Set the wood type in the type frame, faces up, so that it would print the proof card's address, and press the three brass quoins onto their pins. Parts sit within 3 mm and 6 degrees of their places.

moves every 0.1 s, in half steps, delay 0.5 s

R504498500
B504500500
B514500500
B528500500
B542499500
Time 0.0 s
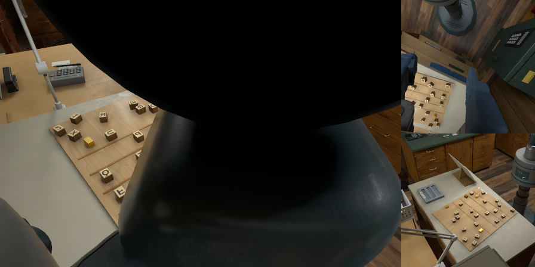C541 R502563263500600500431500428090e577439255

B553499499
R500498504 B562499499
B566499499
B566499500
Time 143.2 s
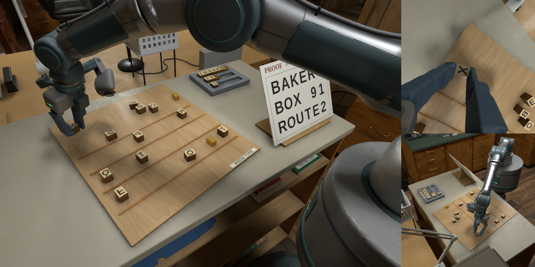C541 R415616391481597515555498584026e513519351

R565490555478580508500
R565492555480582508500
R567494555480582508500
R565494555480580508500
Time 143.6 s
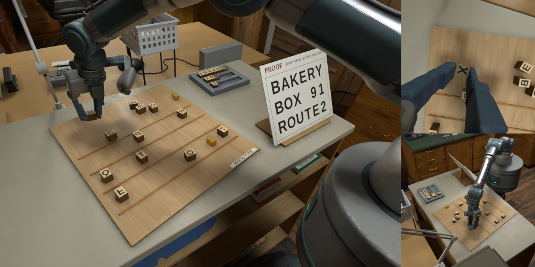C541 R427613402480597513589513544026e520508358

R565494555478580508500
R563494555478580506500
R565494557478582506500
R565496555478582506500
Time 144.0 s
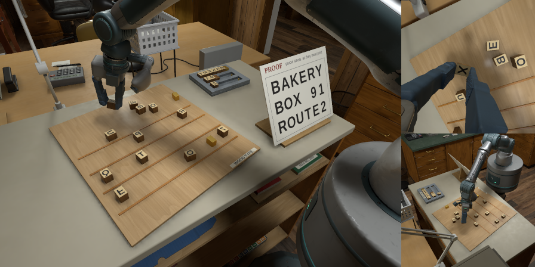C541 R440612413480597510597521487026e527503364

R565494555480580506500
R563494553480580504500
R563496555480580504500
R563498555478582504500
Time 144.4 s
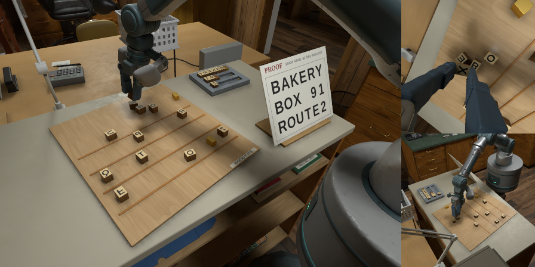C541 R452611424480598507573520434026e534499371

R563498555478582502500
R563498553478582502500
R561498553480580502500
R563496553480580502500
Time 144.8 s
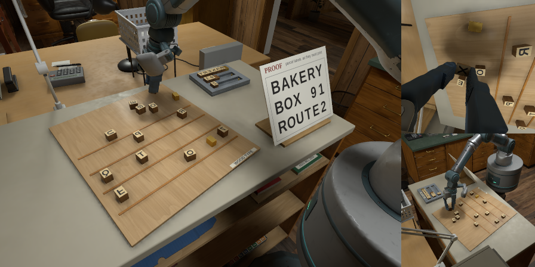C541 R465611435479598504524509403026e541497378

R561496553478580500500
R561498555478582500500
R561500553478582500500
R563498553478580498500
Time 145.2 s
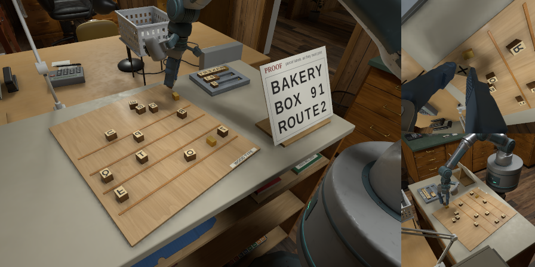C541 R478611446479598501467494406026e547498384

R563498553478580498500
R561500553478580498500
R561500553480582496500
R561500553478582496500
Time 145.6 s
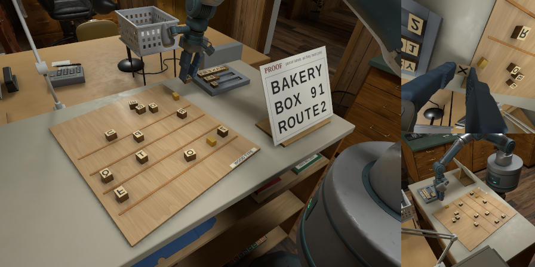C541 R490611457478598498422481441026e554500391

R561500553478582496500
R561502553478580496500
R561502551478578494500
R555502547480572494500
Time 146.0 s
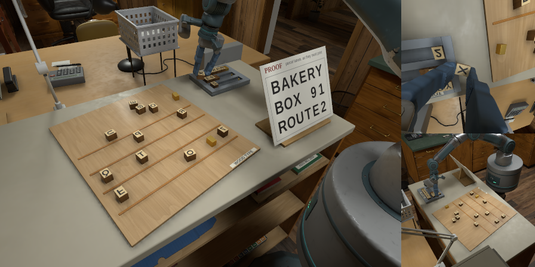C541 R503612468477597495403477496026e560504398

R548504541484564494500
R534512528488546496500
R520518514494526498500
R508514504498510500500
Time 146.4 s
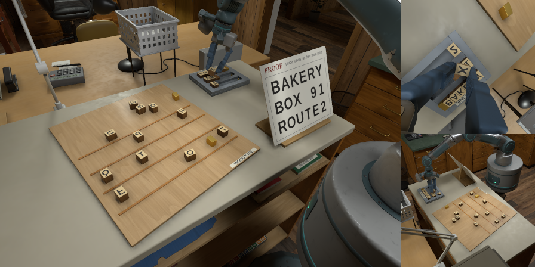C541 R516612480477597493416484552026e567511405

hold
hold
R500496496500500500500
hold
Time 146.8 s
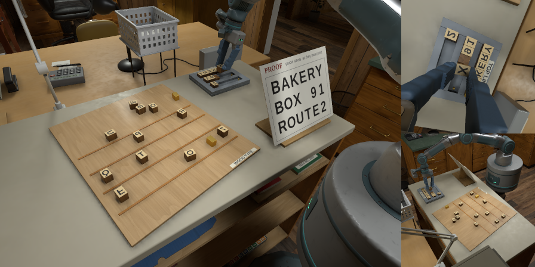C541 R524615487477597491443494582026e571518409

hold
hold
hold
R498496494
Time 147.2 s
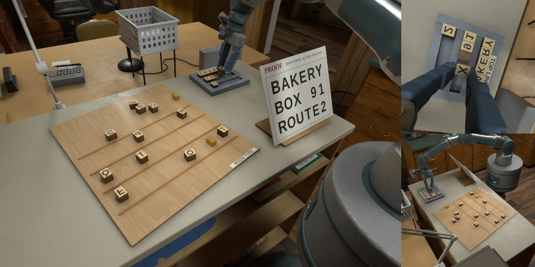C541 R525616488477597491445495583026e571519409

hold
R498496494
hold
hold
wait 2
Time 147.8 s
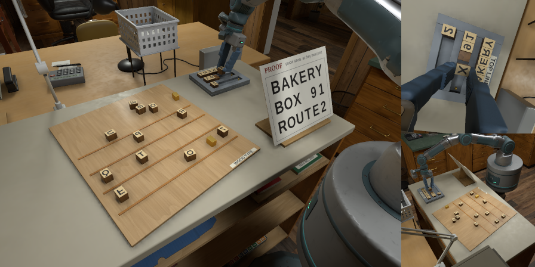C541 R525616487477597491445495583026e571518409

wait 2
R500506496502502500500
R500516494504502502500
R500520494
R500516496
R500516496
R498514496
R496506494
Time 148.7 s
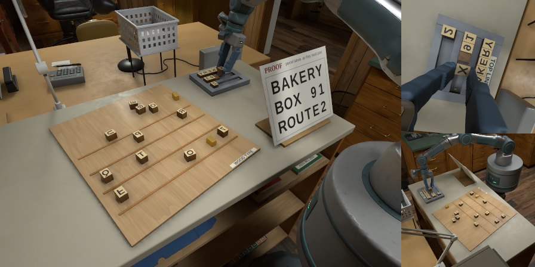C541 R525617487477597492446494584026e570518409

R494498494
hold
hold
hold
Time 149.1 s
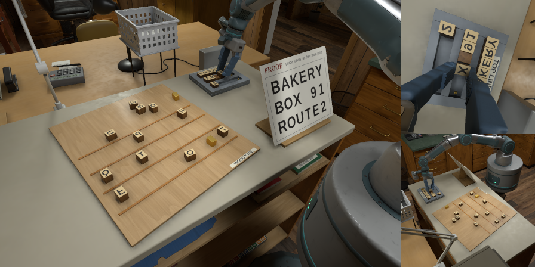C541 R524622487476597493446493584026e570519409

R500496498500500500510
R500496498500500500507
hold
R500498496
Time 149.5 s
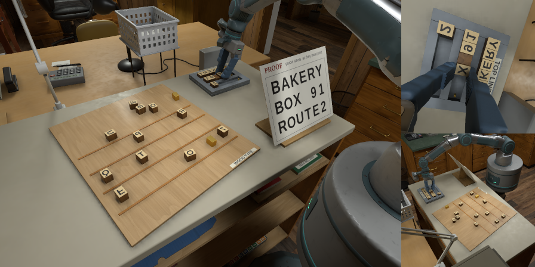C541 R524622487476597493446493584026e570519409

R500486496
R500464496
R488450486
R466456464502498496500
R441470439504498494500
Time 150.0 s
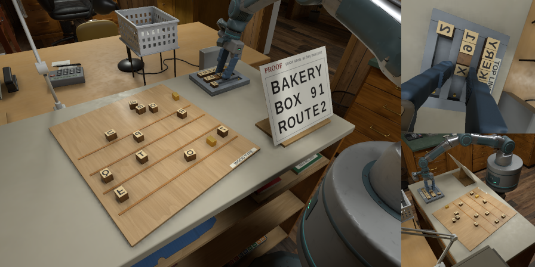C541 R523622487476597492446493584033e570520409

R421480421504496490500
R413484413504496490500
R409490411504494490500
R411492411504494490500
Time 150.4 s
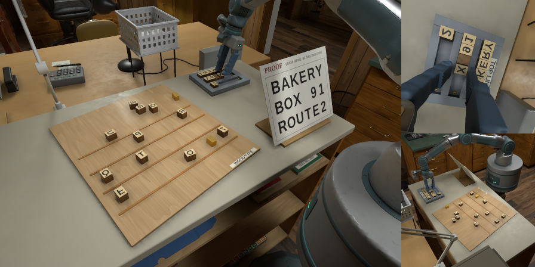C541 R522616485476597493446493584033e568514406

R411496411502494490500
R409498411502494490500
R409502411502494490500
R411504411504494490500
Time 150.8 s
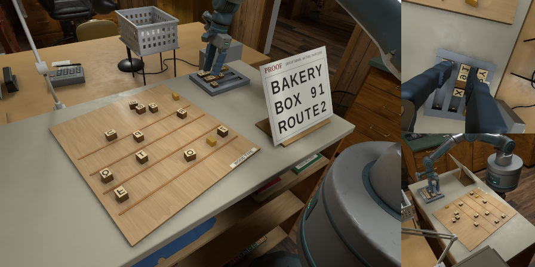C541 R506612470482598495443494582033e558505397

R411506413504494490500
R415508417502494492500
R425512425502496492500
R441514439502496494500
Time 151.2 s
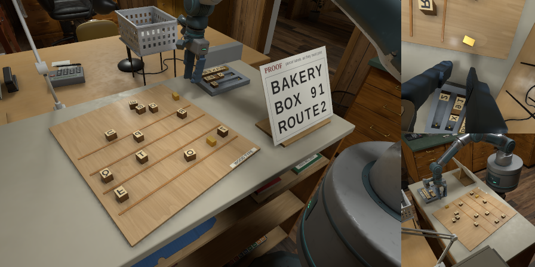C541 R487612453490599497439496579033e546503387

R455514453502498496500
R472510472500498498500
hold
hold
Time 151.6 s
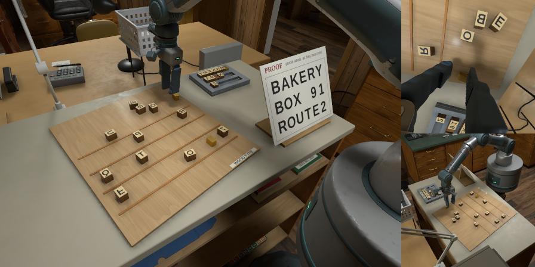C541 R469614436497600499436499577033e534507378

hold
hold
hold
hold
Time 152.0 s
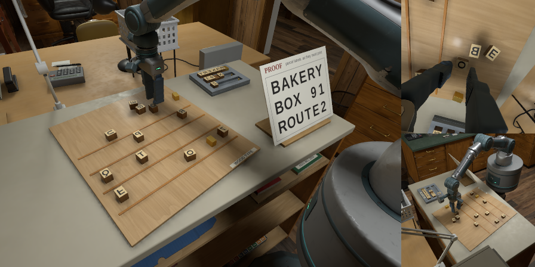C541 R461617428500600500435500576033e530511375

hold
R504498502
hold
hold
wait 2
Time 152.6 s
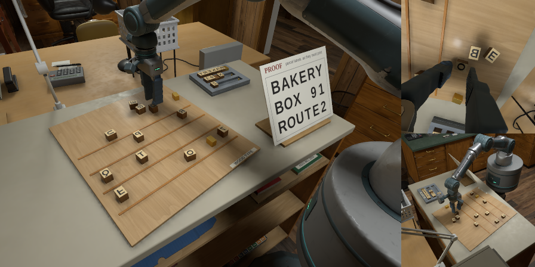C541 R461617428500600500435500576033e530511375

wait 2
R504508498
R504520498500502500500
R504528496
R504524496
R504516496
R504510496
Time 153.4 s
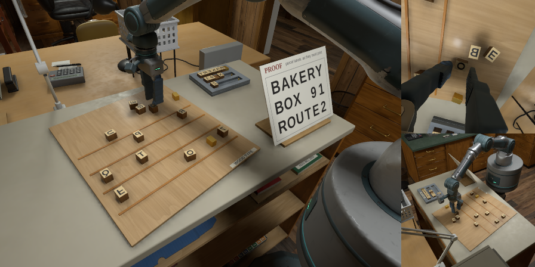C541 R461617429500600500435500576033e530511375

R504504498
hold
hold
hold
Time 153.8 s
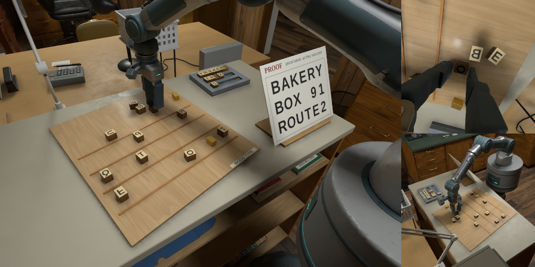C541 R461623428500600500435500576033e529514376

R502498498500500500485
hold
hold
hold
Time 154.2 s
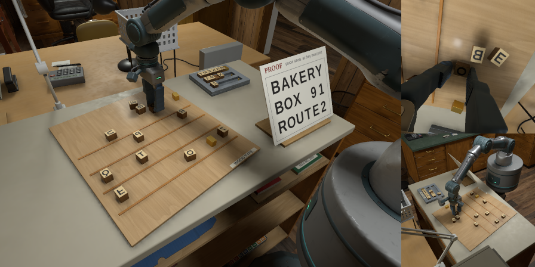C541 R462624428500600500435500576033e529514376

hold
hold
R502482500
R502458500
R516444512
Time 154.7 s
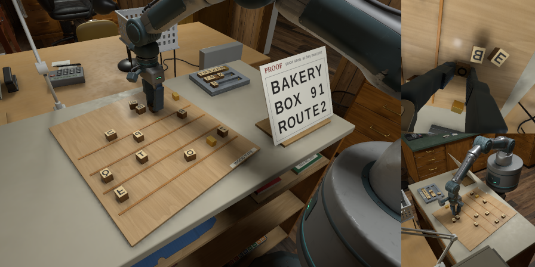C541 R462624428500600500435500576026e529514376

R542450532500502500500
R569464561500504500500
R589474581500504500500
R601482591500506500500
R605488593
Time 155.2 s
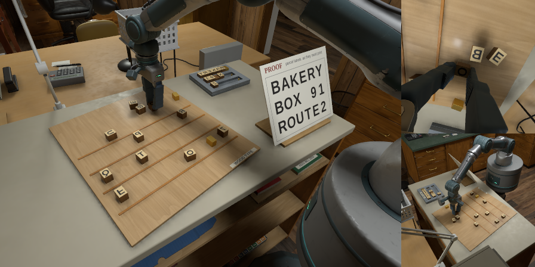C541 R461619428500600500435500576026e530510375

R603490593500506498500
R601492593502506498500
R603496593502506500500
R603498591502504500500
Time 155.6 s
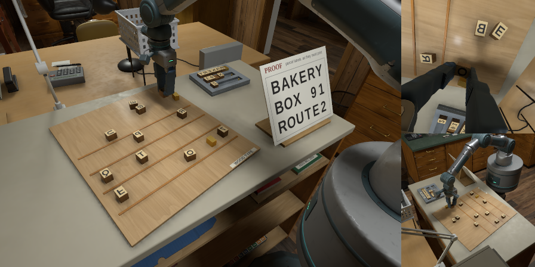C541 R476613441500600500437500578026e540505382

R603498591500504500500
R601502591500504498500
R597504587502504498500
R587508577502504500500
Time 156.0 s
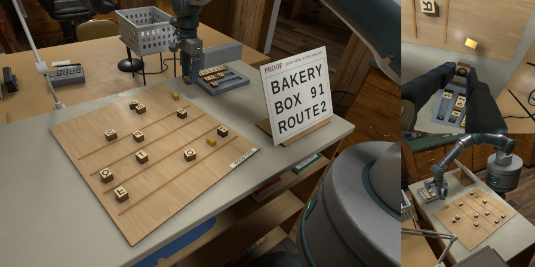C541 R496611460500600500440500580026e550505392

R565512559502504500500
R542520536
R520520516
R508510504
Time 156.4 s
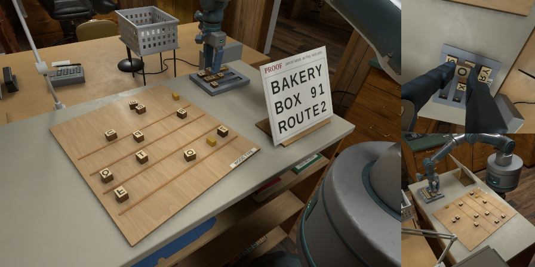C541 R517612479500600499443501582026e561512402

hold
R500496496
hold
hold
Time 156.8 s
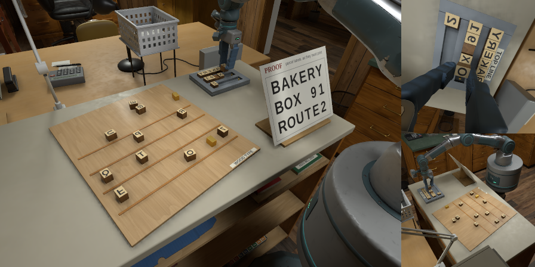C541 R529616490500600499444501583026e565519407

hold
hold
R498496494
hold
R498496494
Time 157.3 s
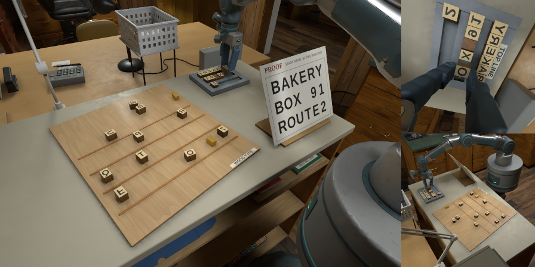C541 R530617491500600500444500583026e565520407

hold
hold
hold
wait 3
R502506496
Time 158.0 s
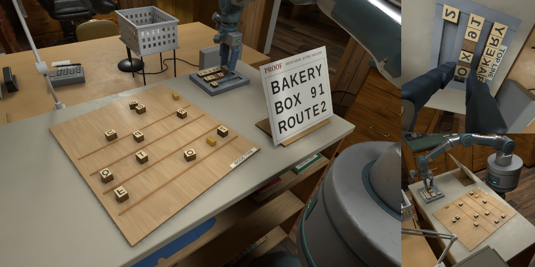C541 R529617490500600500444500583026e565519407

R502516498502500500500
R502520498
R500518496
R500518494
R498516494
R494508494
R492500494
hold
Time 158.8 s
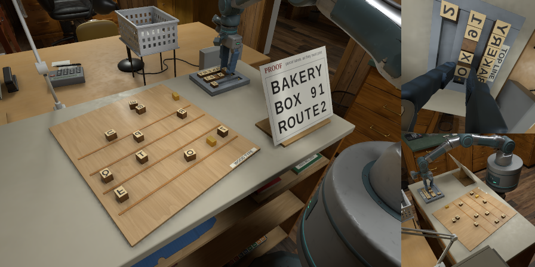C541 R529620490500600500444500583026e565521408

hold
hold
R500496496500500502510
R500496496500500502507
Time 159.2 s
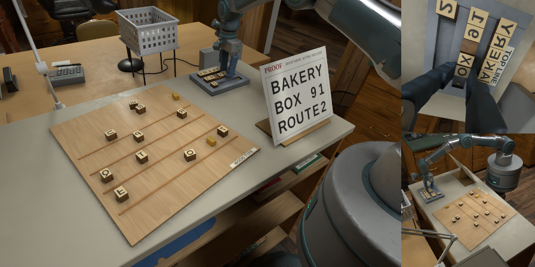C541 R529623490500600500444500583026e564522408

hold
hold
R500486496
R500464498
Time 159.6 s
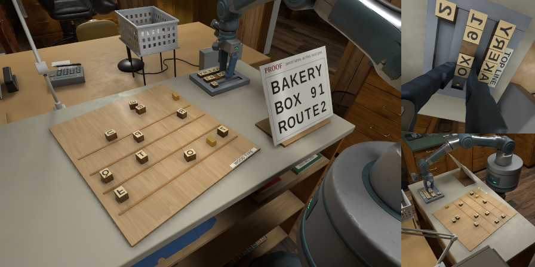C541 R528623490500600500444500583026e564522408

R486450486500492500500
R462456462500476498500
R433468435500458498500
R413478419502444500500
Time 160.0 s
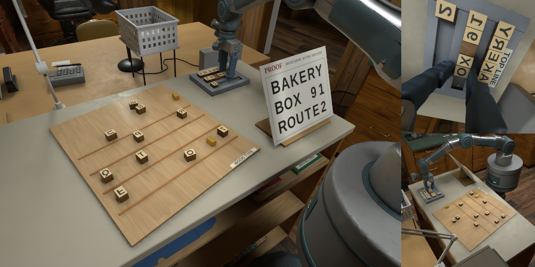C541 R528623489499600500444499583034e565521408

R403482411500438500500
R401488407500436500500
R399492407500436500500
R399494407500436500500
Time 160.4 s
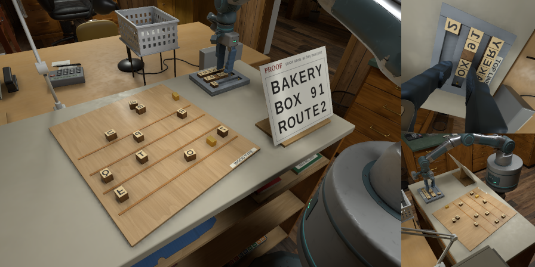C541 R521615483500600500432500574034e561514403

R399494407500434500500
R401496407498434500500
R401500407498436500500
R401502409498436500500
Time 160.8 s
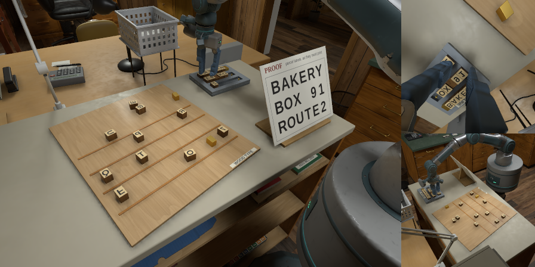C541 R501613466500600501407500537034e551507394

R401504409500436502500
R401506409500436502500
R407510413500440502500
R415512423498446500500
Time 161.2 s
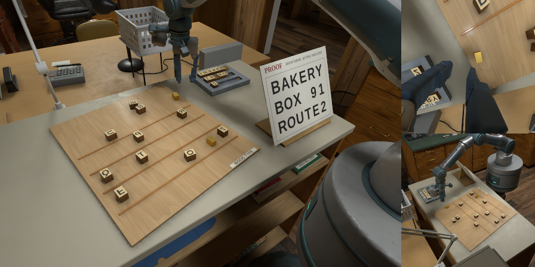C541 R480612448500600500400501492034e540507384

R433512437498456502500
R451512453498466502500
R470508472500480502500
R488502486500492502500
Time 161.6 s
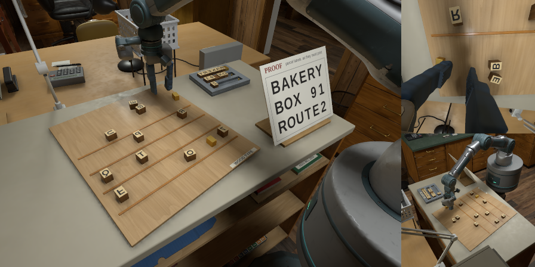C541 R460614430500600501414501449034e530511375

R500500496
hold
R504496500500500500500
hold
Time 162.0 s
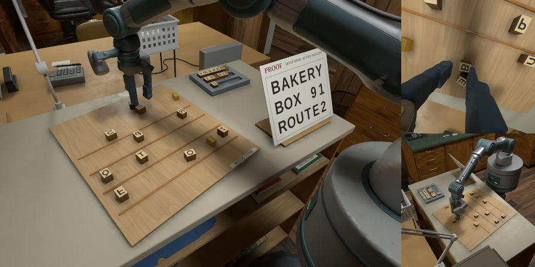C541 R448617420500600500429500429034e523518370

hold
hold
hold
R502498500
hold
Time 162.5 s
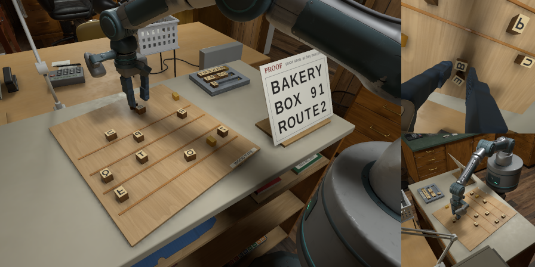C541 R448617419500600500430500429034e523518370

hold
hold
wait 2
R504496500
R506496502
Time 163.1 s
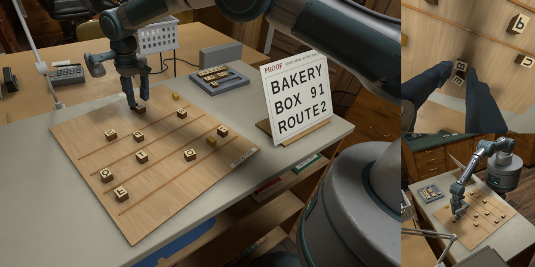C541 R448617419500600500430500429034e523518370

hold
R506498502
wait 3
R504510500500502500500
R504520500
R504528500
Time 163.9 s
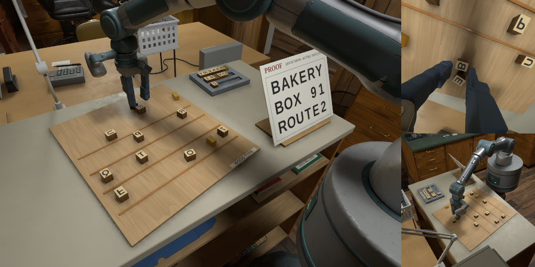C541 R448617420500600500430500429034e523518371

R504522500
R506516502
R506510502
hold
R504500500
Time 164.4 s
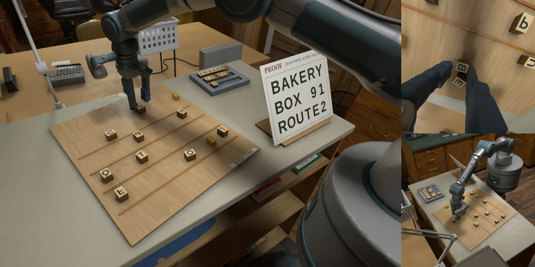C541 R448620420500600500429500429034e523520371

hold
hold
R504496498500500500485
hold
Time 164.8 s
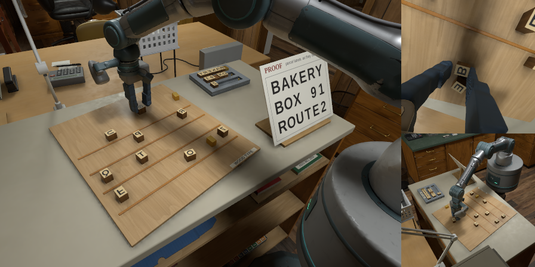C541 R449624421500600500429500429034e523521372

hold
R502498500
hold
hold
R502484498
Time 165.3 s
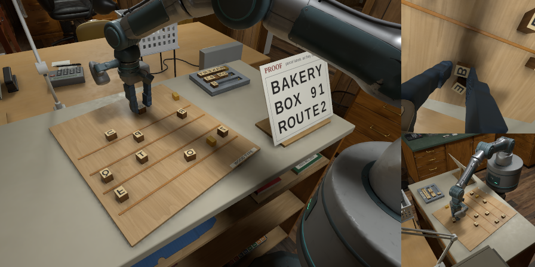C541 R449624421500600500429500429027e523521372

R504460498
R516446510500508502500
R542452530500522500500
R567466557498538500500
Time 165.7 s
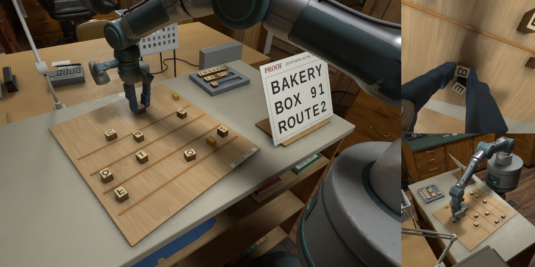C541 R449624421500600500429500429026e522522372

R587476573498550500500
R597482581500556500500
R601484583500558498500
R599488583500558498500
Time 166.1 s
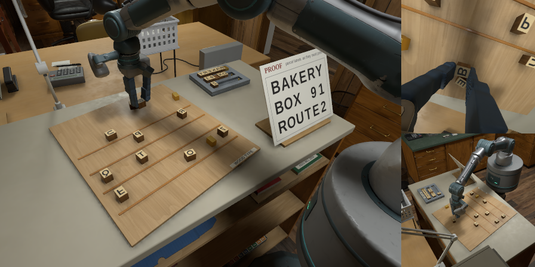C541 R452616423500600500425500434026e525515372

R599492583500558498500
R599494583502558500500
R599494583502558500500
R599496583502558498500
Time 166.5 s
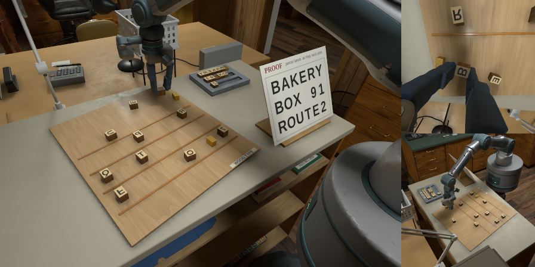C541 R470612439500600500406499466026e535508380

R599496583500558498500
R599498581500558498500
R599500581500558500500
R597500581502558500500
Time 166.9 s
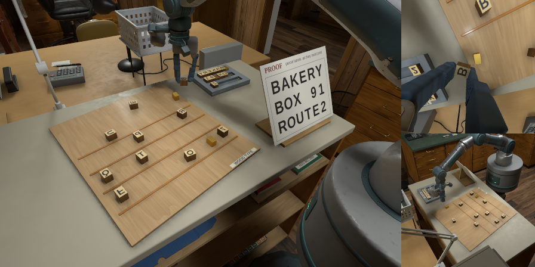C541 R490612456499600500400499507026e546505389

R597502583502558498500
R591504579502554498500
R583506569500548498500
R563510553502538500490
